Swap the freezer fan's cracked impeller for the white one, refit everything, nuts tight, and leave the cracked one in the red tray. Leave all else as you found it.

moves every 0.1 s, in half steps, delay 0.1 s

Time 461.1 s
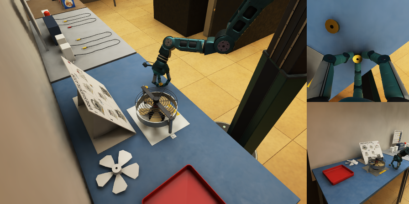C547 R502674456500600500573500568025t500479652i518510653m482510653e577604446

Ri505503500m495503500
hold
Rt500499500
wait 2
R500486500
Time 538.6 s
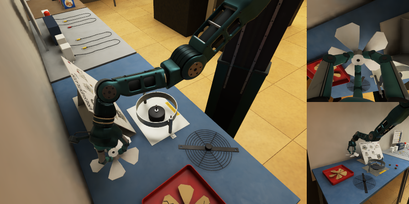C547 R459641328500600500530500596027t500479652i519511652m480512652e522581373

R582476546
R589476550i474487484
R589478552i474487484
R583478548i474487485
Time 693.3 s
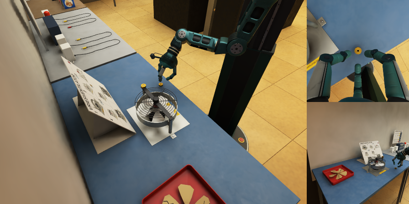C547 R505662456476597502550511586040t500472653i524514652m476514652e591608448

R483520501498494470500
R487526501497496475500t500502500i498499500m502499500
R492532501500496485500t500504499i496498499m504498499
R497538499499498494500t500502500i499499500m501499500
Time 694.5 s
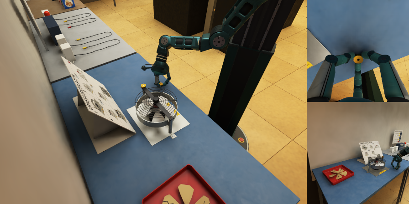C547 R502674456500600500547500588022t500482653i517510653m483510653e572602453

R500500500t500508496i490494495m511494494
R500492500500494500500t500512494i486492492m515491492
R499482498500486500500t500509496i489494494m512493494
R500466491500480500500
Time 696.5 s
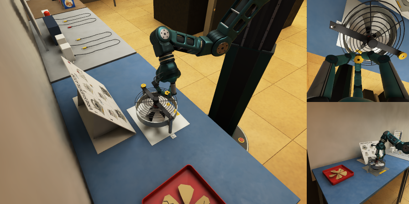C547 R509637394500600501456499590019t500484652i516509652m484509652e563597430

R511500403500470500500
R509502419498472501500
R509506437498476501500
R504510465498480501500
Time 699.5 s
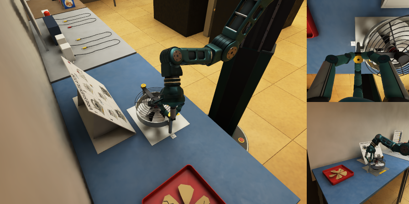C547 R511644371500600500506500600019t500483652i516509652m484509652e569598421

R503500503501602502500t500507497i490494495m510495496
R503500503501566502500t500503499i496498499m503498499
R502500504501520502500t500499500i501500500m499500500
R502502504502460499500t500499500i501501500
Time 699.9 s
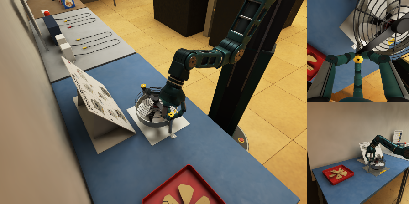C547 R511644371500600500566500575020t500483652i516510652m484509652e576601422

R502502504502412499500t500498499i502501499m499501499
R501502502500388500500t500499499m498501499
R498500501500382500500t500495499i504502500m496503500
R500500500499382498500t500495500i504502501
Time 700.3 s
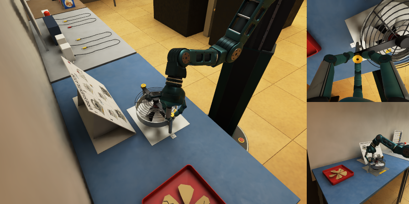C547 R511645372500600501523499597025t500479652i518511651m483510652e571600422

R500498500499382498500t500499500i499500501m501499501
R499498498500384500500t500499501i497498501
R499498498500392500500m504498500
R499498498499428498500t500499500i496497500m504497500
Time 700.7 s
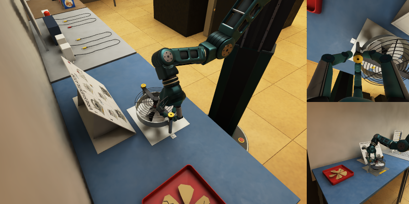C547 R511645372499600500443499582029t500476652i520511653m481511652e560592418

R500498500499478498500i495497500m504497500
R500498500500540500500i495497500m501500500
R500500500500588500500t500504499i496498498m503498498
R501500502500612500500t500507497i492496495m508496495
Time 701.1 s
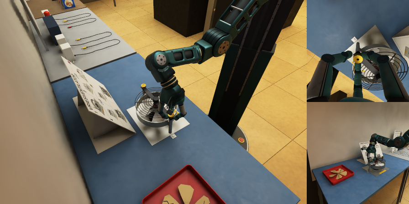C547 R511644372500600500427500569025t500475652i516509654m483510653e557589416

R503500501500618500500t500511496i488493492m513493493
R504500500500620500500t500509496i487492492m513492493
R504498498498620501500t500508497
R504498498499618503500
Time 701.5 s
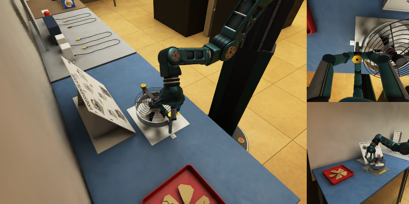C547 R511644372501600501500499600020t500480651i515509652m485509651e568598421

R501498497499610503500t500506498i491495496m509495496
R501498497499574503500t500502500i497498499m503498499
R499498498499524503500t500499500i501500500m499500500
R499498498501462502500i501501500m499501500
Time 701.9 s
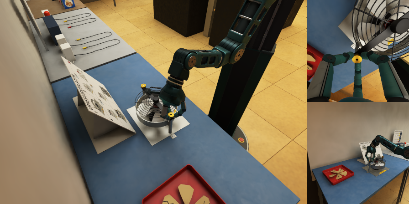C547 R511644372500600500565500576020t500479651i515509652m485509652e576602422

R499500498500412500500t500498499i501501499m498501499
R499500498500388500500t500498499i501501499
R498498501500384500500t500498500m498501500
R498498501500384500500t500499500i501501500
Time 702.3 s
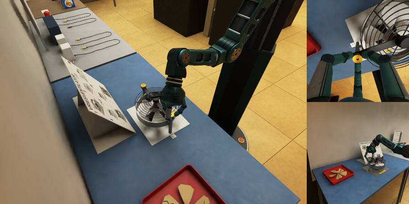C547 R512644372500600501522499597025t500477651i517510652m483510651e571600422

R497500499499382498500t500499502i499499501m500500502
R499500498499382498500t500502502i501501501m503499501
R499498498499390498500t500502501
R499498498500428500500t500505500m505497500
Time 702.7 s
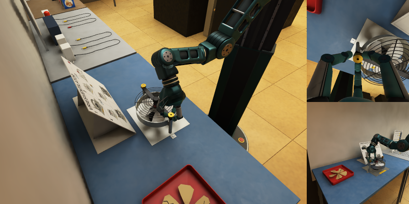C547 R511644372500600500443500582027t500476652i518510653m482510653e559592417

R500500500500470500500t500506500m505497500
Rm501499499
Rt500501499i498499499m503498498
R499500498t500504498i493496497m508495496
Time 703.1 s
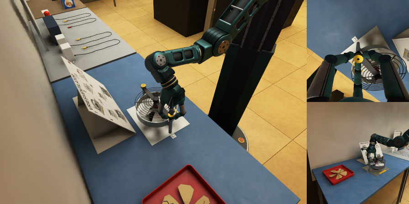C547 R511644372500600500419500559023t500481653i519511653m485509654e555587414

Rt500507496i489493495m513493494
Rt500506497i491495496m510494495
Rt500507497i491495496m512493494
R500500500500526500500
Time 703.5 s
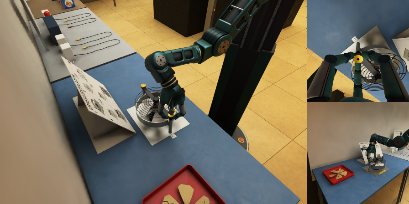C547 R511644372500600500420500560021t500481652i517510652m485508653e555587414

R500500500500570500500m511493494
R500500500500602500500
R500500500500614500500
R500500500498618501500t500509496i490494495m513492493
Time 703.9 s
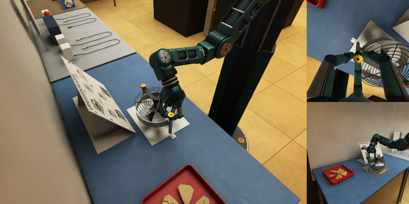C547 R511644372500600501450500587020t500481652i517510652m486508653e560592418

R500500500499618503500t500510495i488493494m514491492
R499500503501616502500m515491492
R501498502500616500500m515491492
R500498500498594501500t500505498i494497497m508495496
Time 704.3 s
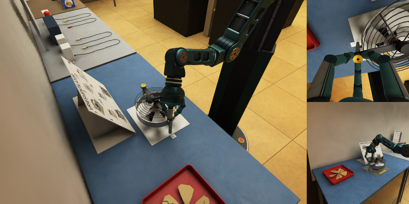C547 R511644372500600501531499595020t500481652i517510652m486508653e572600422

R498498501498550501500t500500501i501500500m500500501
R499498503501490502500t500499500m499500500
R501500502503434501500t500498500i501501500m499501500
R501502502502396499500t500498499i502501500m499501499
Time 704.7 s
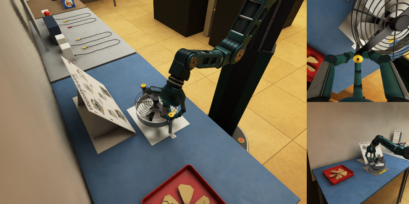C547 R511644372500600500563500577023t500480653i518510652m484509654e576601422

R500502500499382498500t500498499i503502500m498501499
R498500501499380498500t500496500i504502500m493504499
R500498500499382498500m494503499
R501498497499382498500t500504501i497498501m505497500
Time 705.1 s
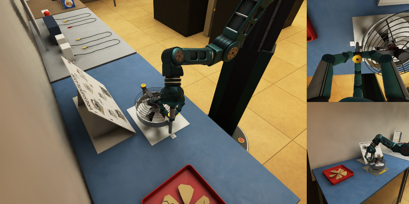C547 R511645372499600501492499600029t500477652i520512652m482511653e567597421

R501500497499382498500t500504500i497498500m504498500
R501500497499406498500t500505500i496498500
R502498499499450498500t500505500i495497500m505497500
R500498500499510498500t500505500
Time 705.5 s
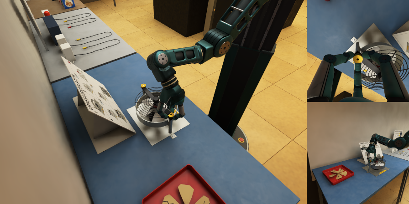C547 R511644372499600500424499565025t500479652i519511652m483510653e556588415

R501500502500568500500t500500499i496497500m501500500
R501500502500604500500t500504497i495497497m506497496
R501500502500616500500t500509495i491495494m511494493
R503500501500618500500t500513495i486492492m515491492
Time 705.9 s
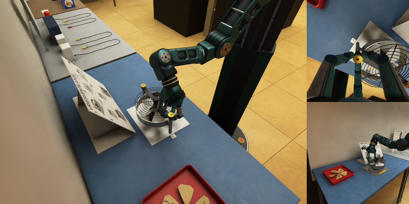C547 R511644372500600500450500587022t500480652i517510653m484509653e561592418

R502500499500618500500t500512495m513492493
R502498499498618501500
R503498501499618503500
R502498499499594503500t500506498i494496497m507496497
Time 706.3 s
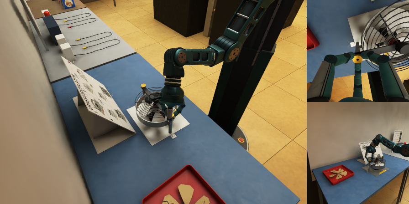C547 R511645372501600501530499595019t500481652i516509652m485509652e572600422

R500498500499550503500t500501500i501500500m500500501
R500498500501492502500t500499500m499500500
R500500500502434499500t500498500i501501500m499501500
R500500500502398499500t500498499i501501499m498501499
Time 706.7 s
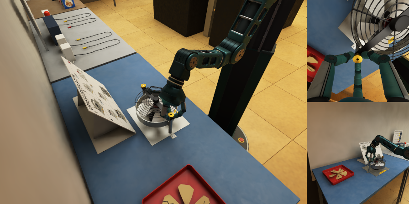C547 R511644372500600500563500577022t500480653i517510653m484509653e576602422

R500500500500384500500t500498499i502501499m498501499
R498500501498382501500t500496500i504502500m495503500
R497498499497382499500t500497500
R499498498499382498500t500504501i497498501m504498501
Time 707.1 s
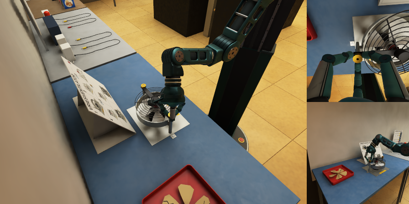C547 R511645372499600501492499600028t500477652i519511652m482511652e567597421

R499498498500384500500t500505500i497498500m504498500
R499500498500406500500t500505500i496498500m505497500
R500500500499450498500t500506500i495497500m506497500
Ri499500500
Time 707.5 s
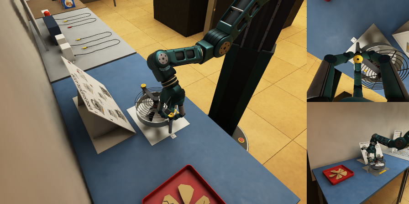C547 R511644372499600500424500565024t500480653i518510653m483510653e556588415

Rt500503498i496498498m505497497
Rt500506496i491495495m509495494
Rt500508495i487493493m512493492
Ri489494494m510494494
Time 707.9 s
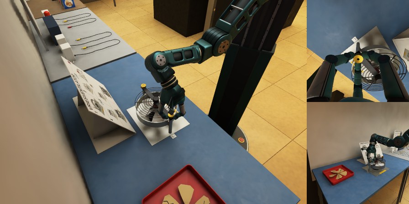C547 R511644372500600499420500560021t500481652i518510653m485509653e555587414

R500498500500524500500t500507497i490495495m509495495
R500498500501568502500i491495496
R501498502501604502500m510495495
R501498502500618500500i491495496m511494495
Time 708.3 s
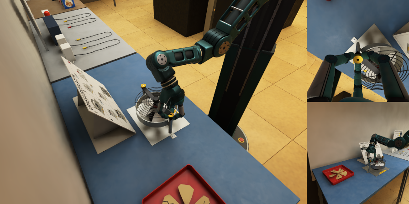C547 R511645372500600500434500575020t500482652i516510652m484509652e558590416

R501498502500618500500t500508497i489494495m512493494
R501498502500616500500t500510495i487493493m513493493
R501498502498618501500
R501498502499618503500
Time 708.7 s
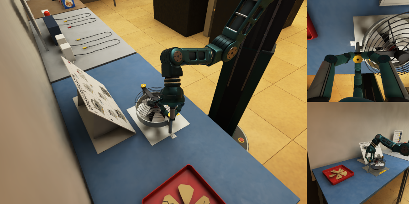C547 R511645372501600501511499599020t500481652i516509652m485509652e569598421

R501498502499592503500t500505498i494496497m507496497
R500498500501548502500t500500501i500500501m501500500
R501498502501490502500t500499500i501501500m499500500
R501500502503434501500t500498500i501501500m499501500
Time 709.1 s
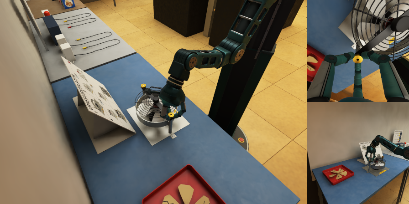C547 R511645372500600499567500574021t500481652i517510652m484509653e576602422

R501500502502398499500t500498499i502501499m498501499
R500500500500384500500t500498500i503502500m498501500
R498500501498382501500t500496500i504502500m495503500
R499500498499382498500
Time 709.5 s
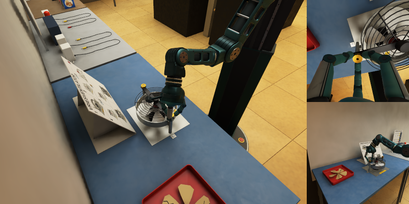C547 R511645372500600501513499599026t500478652i519511652m483510652e570599422

R499498498499382498500t500505500i496498500m505497500
R499498498500382500500t500505500i496498500m505497500
R500500500500408500500t500506500
R500498500501452497500t500506500i496498500m505497500
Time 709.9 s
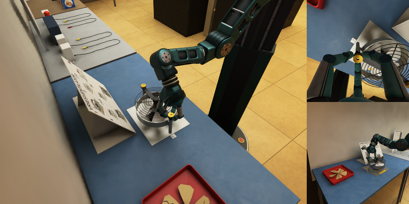C547 R511645372499600500434500575024t500479653i519511652m483510653e558590417

R500498500501510497500t500502500i499499500m502499499
R500500500500566500500t500505497i494497497m507496496
R501500502500604500500t500508495i490494494m512493493
R501500502500618500500
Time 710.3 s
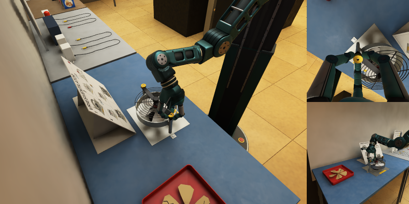C547 R511645372500600500434500575022t500481653i517510653m484509653e558590416

R501500502500618500500t500509496i490494495m512493494
R502498499499616503500t500511495i489494495m513493493
R502498499499618503500i488493494m514492492
R500498500501618502500
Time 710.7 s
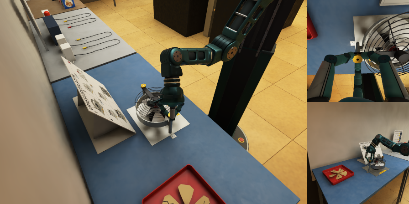C547 R511645372501600501510499599020t500481652i516509651m485509652e569599421

R500498500499594503500t500506498i494497498m507496497
R500498500499550503500t500501500i501500500m500500501
R500498500501490502500t500499500m499501500
R500498500502432499500t500498500i501501500m499501500
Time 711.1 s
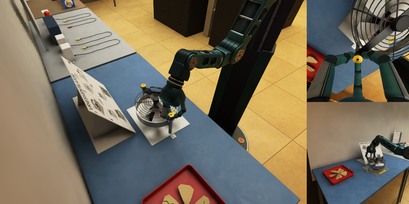C547 R511645372500600499567500574021t500481653i517510652m485509653e576602422

R499500503500398500500t500498499i501501499m498501499
R498500501500384500500t500498499i502501499m498501499
R500500500500382500500t500496499i504502500m495503499
R499498498500382500500t500497500m495503500
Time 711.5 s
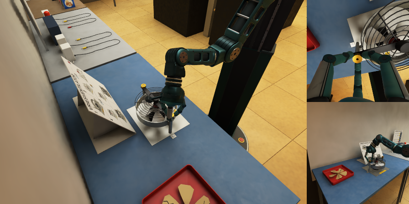C547 R511645372500600501513499599026t500478652i518511651m483510652e570599422

R499500498499382498500t500504500i498499501m503498500
R499500498499382498500t500504501i497499501m503498501
R500498500499408498500t500504500
R500498500499452498500t500504500i496498500m504498500
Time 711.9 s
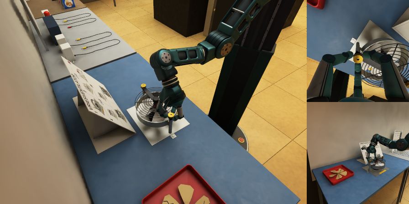C547 R511645372499600500434499576026t500479652i519511652m482510652e558590417

R500500500500484500500t500505500i495497500m505497500
Rt500502500
Rt500502499i496498498m504498498
Rt500506496i491495494m509495494
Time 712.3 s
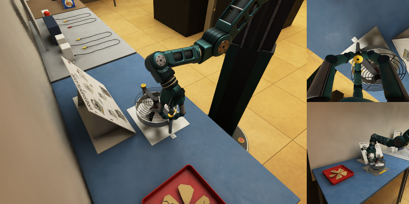C547 R511644372500600500419500559022t500481653i517510654m484509654e555587414

Rt500511494i486492491m514492491
R500500500502526499500
R501498502500570500500t500510496
R501498502500604500500i487493494
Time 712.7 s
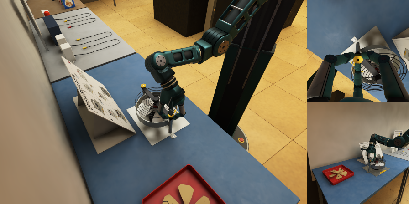C547 R511645372500600500423500564020t500482652i516509652m485509652e556588415

R501498502498616501500
R501498502500616500500
R501498502500616500500
R503500501501618502500
